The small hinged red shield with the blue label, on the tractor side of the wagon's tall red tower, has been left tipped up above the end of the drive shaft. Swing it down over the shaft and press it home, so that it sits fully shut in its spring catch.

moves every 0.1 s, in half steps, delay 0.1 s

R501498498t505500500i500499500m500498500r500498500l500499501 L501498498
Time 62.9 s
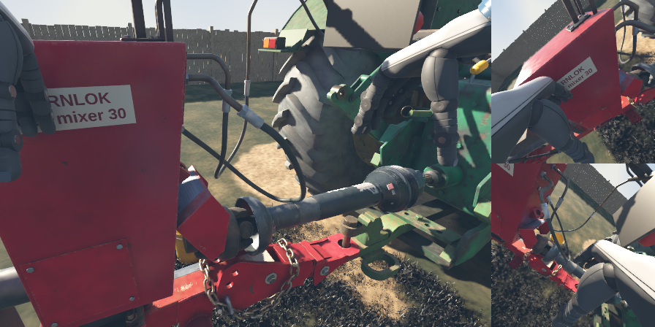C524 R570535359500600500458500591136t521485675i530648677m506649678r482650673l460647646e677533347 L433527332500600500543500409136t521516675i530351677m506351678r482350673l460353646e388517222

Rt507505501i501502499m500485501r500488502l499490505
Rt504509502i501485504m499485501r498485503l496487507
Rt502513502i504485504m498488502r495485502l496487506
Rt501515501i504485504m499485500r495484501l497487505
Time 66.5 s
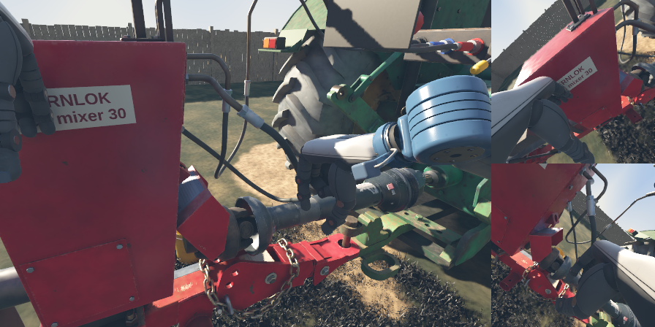C524 R536572362491597523452475584025t529514676i530577678m508545616r488537618l473544631e664553346 L433527332500600500542500409136t521516675i530351677m506351678r482350673l460353646e388517222

R420526488534490517500m500502496r500501496l504499496
R420522488534490517500m500502496r500501496l504499496
R418520494536490517500m500502496r499501496l503500496
R413518501534488517500r499501496l503500496
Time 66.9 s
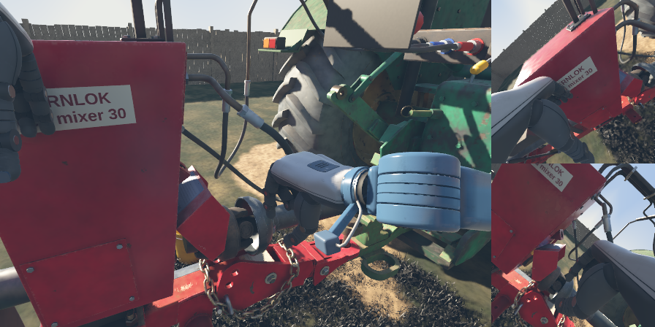C524 R521577362481589541451455574027t529514676i530577678m508547611r488538613l474543627e654565343 L433527332500600500542500409136t521516675i530351677m506351678r482350673l460353646e388517222

R408514512535490515500r499501496l504500496
R406510523531490515500r500502496l504499495e448528494
R410508534527490513500r500502496l504499495e450516501
R421504543521492511500r500502496l503499495e456506506
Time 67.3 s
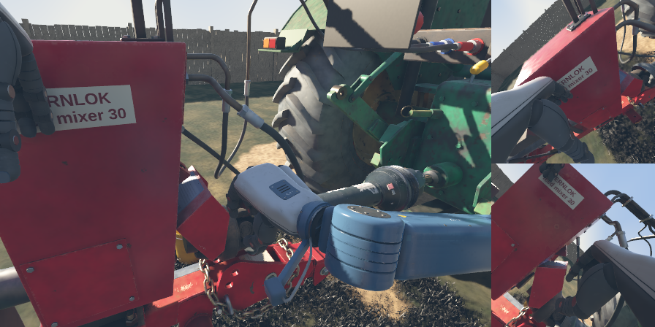C524 R499580366469574560451434557027t529514676i530577678m508549608r488540606l474542622e643573341 L433527332500600500542500409136t521516675i530351677m506351678r482350673l460353646e388517222

R438502545516494509500r499502497l503500496e463504506
R453498545510496506500r499502497l503500496e471498507
R469498539507498505500r499502497l503500496e480496507
R481496529r500502497l503500496
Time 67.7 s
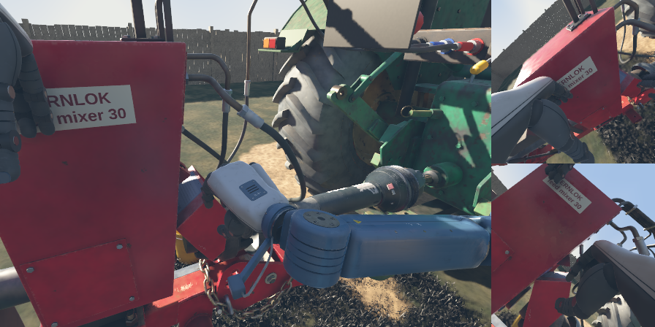C524 R488580374465567565452427549027t529514676i530577678m508549608r487542602l474541617e635574342 L433527332500600500542500409136t521516675i530351677m506351678r482350673l460353646e388517222

R491496516r500502497l503500496
Rr500502497l503500496
Rr499502497l503500496
Rl503500496
Rl503501496
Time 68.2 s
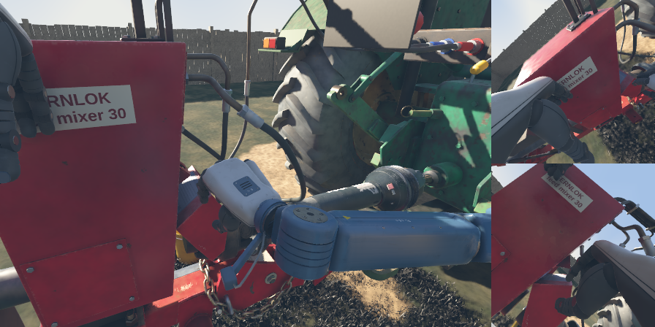C524 R485580378464566566453426548027t529514676i530577678m508549608r487546596l474541611e633574343 L433527332500600500542500409136t521516675i530351677m506351678r482350673l460353646e388517222

Rl503501496
Rl502501496
R504498500l502501496
Rl502501496
Rl502501496
Rl502501496
Rl502501496
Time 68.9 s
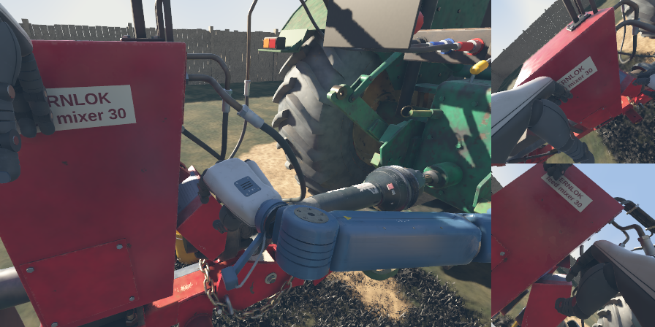C524 R485580378464566566453426548027t529514676i530577678m508549608r487547595l474542603e633574343 L433527332500600500542500409136t521516675i530351677m506351678r482350673l460353646e388517222

R502498501l502501496
R499500508l502501496
R493502523l502501496
R485504535500498500500l502501496
R481506546l502501496e486488512
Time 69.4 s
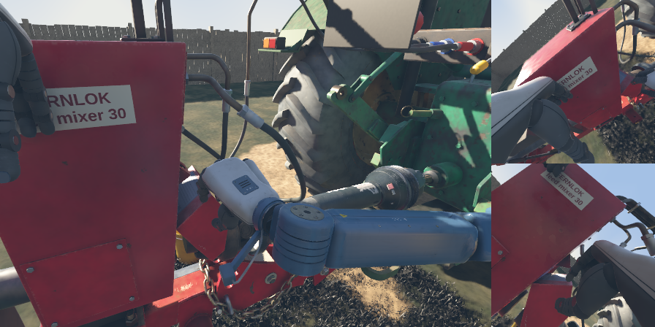C524 R484581381464566566453426548027t529514676i530577678m508549608r487547594l473543599e633573343 L433527332500600500542500409136t521516675i530351677m506351678r482350673l460353646e388517222

R482508549l502502496e486486514
R483506547l502502496e485488511
R484502539l502502496e484492508
R488498530l502502496e486494507
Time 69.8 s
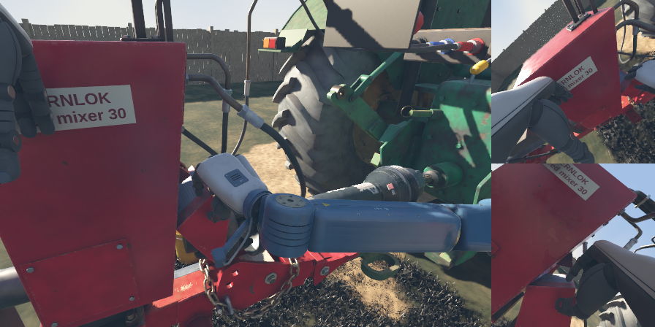C524 R480582390464566566452426547027t529514676i530577678m508549608r487547594l473544595e630571345 L433527332500600500542500409136t521516675i530351677m506351678r482350673l460353646e388517222

R491496522l501502496e489494506
R494496519l501502496
R495498517t500503501l501502497
Rt499510502l501502497
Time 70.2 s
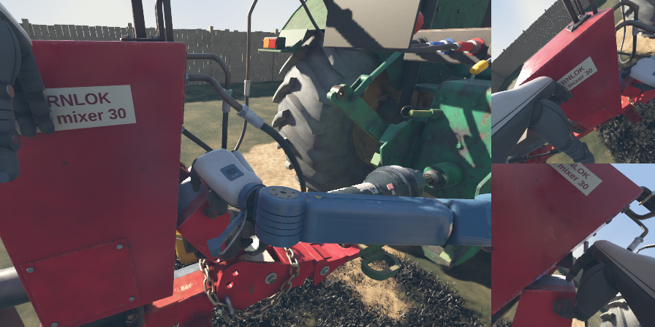C524 R477582394464567565452427548033t530508676i530577678m508549608r487547595l472547589e628570346 L433527331500600500542500409136t521516675i530351677m506351678r482350673l460353646e388517222

Rt498513502l501502497
Rt499513502
Rt500514502
R500506515t502516501
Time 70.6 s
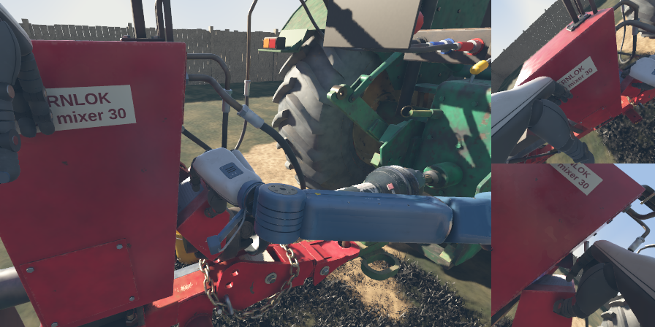C524 R477582394464568564451428549033t530508678i530577678m508549608r487547595l472549587e627569347 L433527331500600500542500409136t521516675i530351677m506351678r482350673l460353646e388517222

R506514518t504516501
R510522522506502507500t505517500
R515528526502502510500
R517530527501504513500t500515500
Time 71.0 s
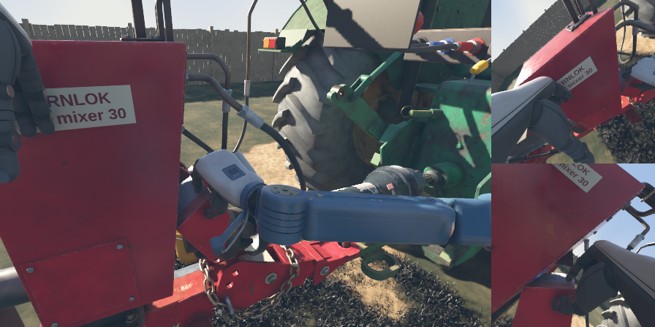C524 R479584395464568564452428550030t536511678i530577678m508549608r487546595l472549586e628569346 L433527331500600500542500409136t521516675i530351677m506351678r482350673l460353646e388517222

R518530529498506514500t495514500
R518538529498508514500t491513500
R519544532498508514500t488512500i500497499e508526480
R520552534499508513500t486512500i500493497 L503500503
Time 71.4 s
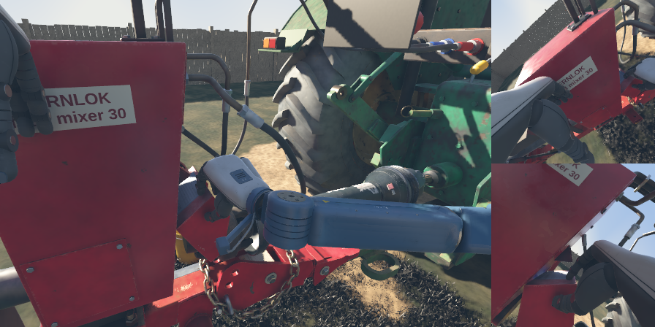C524 R481587395459568560459427555028t536515678i530580679m508549608r487546595l472549586e631573344 L433527331500600500543500410136t521516675i530351677m506351678r482350673l460353646e388517222

R515538530499506513500t484514500i500494498
R515516521500506511500t484520500i499500500
R516512520501506509500t483522500i500503502
R511514520502506510500t484522499i500503501 L503496497
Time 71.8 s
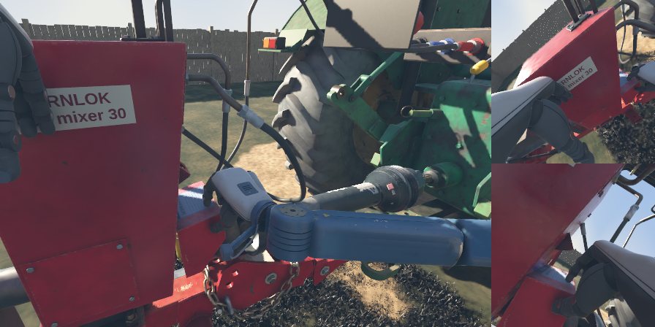C524 R483596398456569557466428560033t531507678i529574677m508549608r487546595l472549586e634577340 L433527332500600500542500409136t521516675i530351677m506351678r482350673l460353646e388517222

R509514521503506508500t488520500
R509516521502504505500t490520500
R510512522502504505500t493519500
R511512520t495519500 L504498500
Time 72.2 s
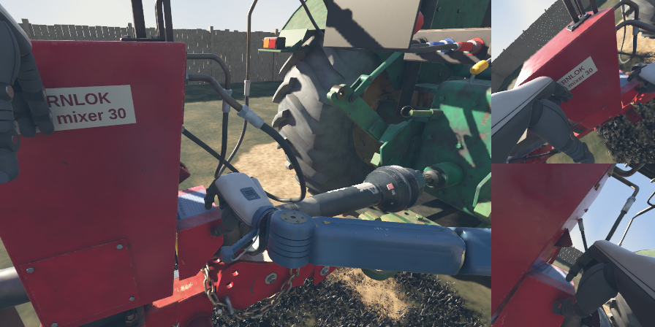C524 R484599398454569556470429564034t530507678i530577678m508549608r487546595l472549586e634580337 L433527331500600500542500409136t521516675i530351677m506351678r482350673l460353646e388517222

R509512519505504504500t496519500e497504497
R508512518504504506500
R506510518502504505500t494518500
R506510516503502503500t492519500
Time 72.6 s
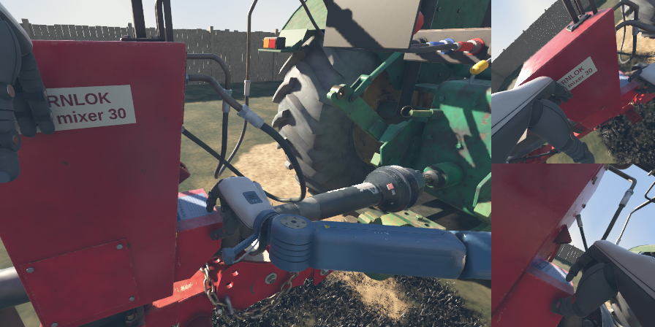C524 R484601399452569555474429566034t534507678i530577678m508549608r487546595l472549586e635581336 L433527331500600500542500409136t521516675i530351677m506351678r482350673l460353646e388517222

R505514515t491518500
R505518513t490517500
R506520511t489515500
R507524509t489514500
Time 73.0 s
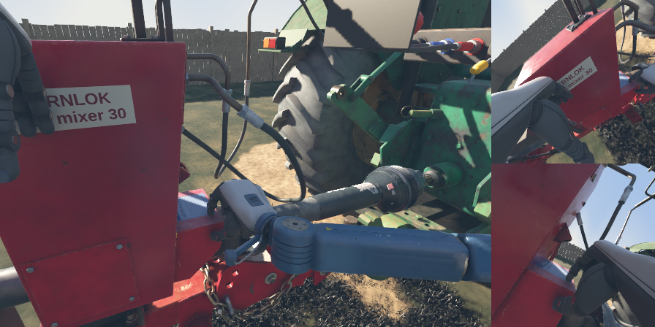C524 R485603398452569553474430567029t533512678i530577678m508549608r487546595l472549586e635581336 L433527331500600500542500409136t521516675i530351677m506351678r482350673l460353646e388517222

R508524508t491515500
R508524508t493514500 L504498502
R507524509t495512500i500494499
R505524513t496510500i499490497
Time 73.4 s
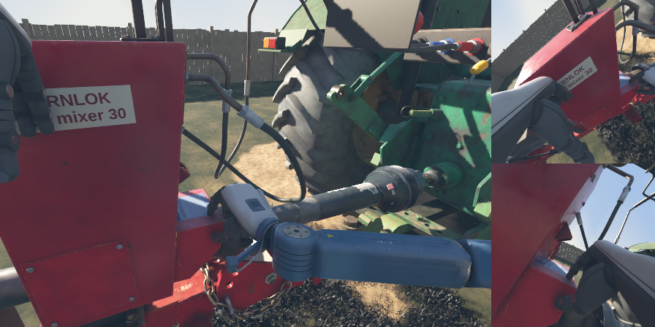C524 R485605397451568555475429566027t531517678i530583679m508549608r487546595l472549586e636583334 L433527331500600500542500409136t521516675i530351677m506351678r482350673l460353646e388517222

Rt497509500
Rt498509500
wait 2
R506496507t491518498i500512498m499508533r499503531l501500524e496496505
R511470500t489517498i499522498m498554570r494552576l494531561e502490510
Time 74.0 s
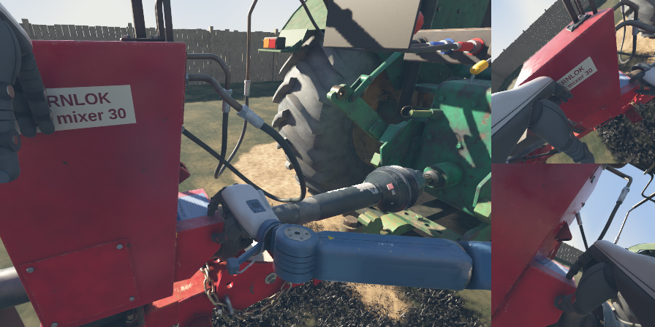C524 R486605397451567555475428565027t532517678i530583680m508549608r487546595l472549586e636583333 L433527331500600500542500409136t521516675i530351677m506351678r482350673l460353646e388517222

R522446479t487514498i499529497m498558561r495560569l488560562e516488509
R536434455t488510497i500520499m499546527r497554535l490555536e530488502
R550440428t492502498i500510500m499521503l496535508e542492494
R558450414t500488500i500506501m500513500r500515501l499519500e547498487
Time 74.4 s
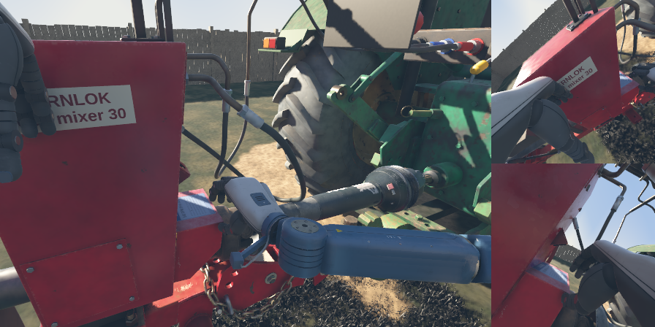C524 R489597393452568556475429565055t519531676i530611677m506604677r482602672l462600655e640581335 L433527332500600500542500409136t521516675i530351677m506351678r482350673l460353646e388517223

R559458410t504483501i500507501m500512500r500514500l500513500e548502483
R558468414t505483501i500509500m500511500r500514500l500511500e547502481
R554476423t503486501i500510501m500511501r500512500l500511499e543500481
R547484433t501488500i500511500m500511500r500511500l500511498e536502482
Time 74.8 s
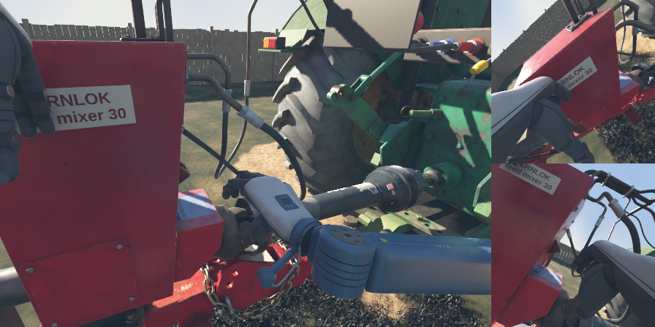C524 R500589376452567557475428565084t520514676i530620678m506620677r482621673l461622655e650581331 L433527331500600500543500409136t521516675i530351677m506351678r482350673l460353646e388517222

R536490450t501489500i500510500m500510500r500511500l500511496e525502487
R525494465t500489500i500510500m500510500r500510500l500509496e515500491 L503498499
R514494482t500489500i500510500m500510500r500510500l499510496
Rt500489500i500508500m500511500r500510500l499509496
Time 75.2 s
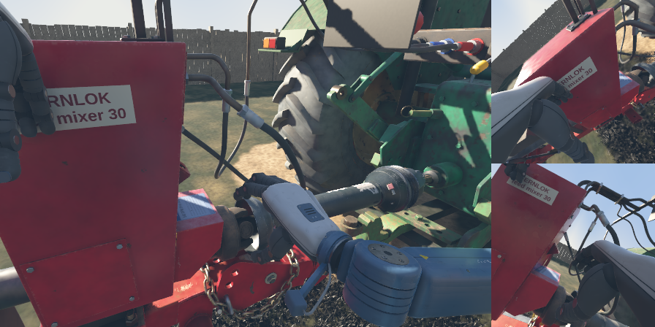C524 R508586365452567557475428565114t521499677i530635678m506634678r482635673l461634652e656582328 L433527332500600500542500409136t521516675i530351677m506351678r482350673l460353646e388517222

Rt500490499i500508500m500511500r500510500l499510495
Rt500493499i500507499m500508500r500508500
Ri500505499l500504498
hold
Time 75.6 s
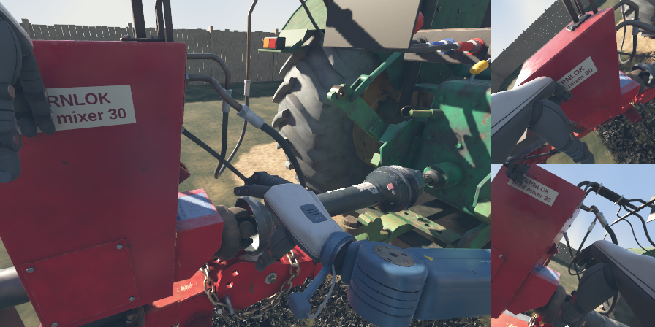C524 R508586365452567556475428565136t521485675i530647677m506648678r482648673l460646647e657581328 L433527332500600500542500409136t521516675i530351677m506351678r482350673l460353646e388517222

hold
hold
hold
hold
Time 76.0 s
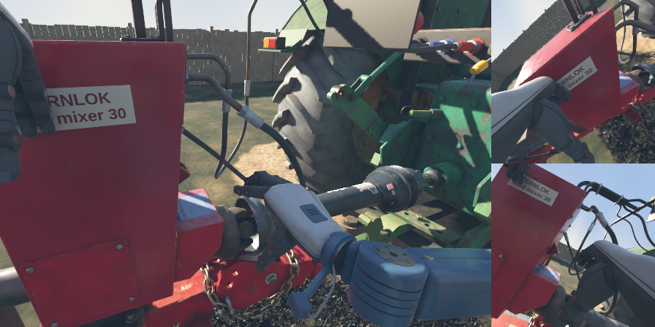C524 R508586365452567556475428565136t521484675i530649677m506649678r482650673l460646646e657581328 L433527332500600500542500409136t521516675i530351677m506351678r482350673l460353646e388517222

hold
hold
hold
hold
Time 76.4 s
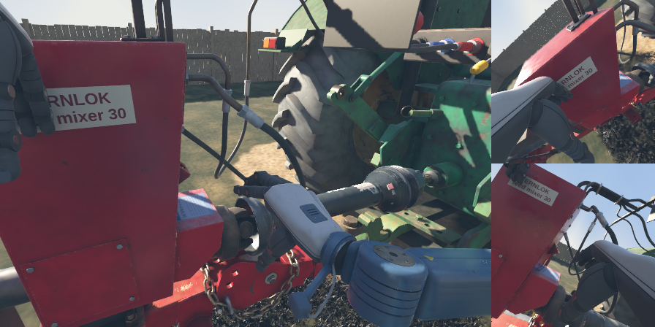C524 R508586365452567556475428565136t521484675i530649677m506649678r482650673l460646646e657581328 L433527332500600500542500409136t521516675i530351677m506351678r482350673l460353646e388517222

done
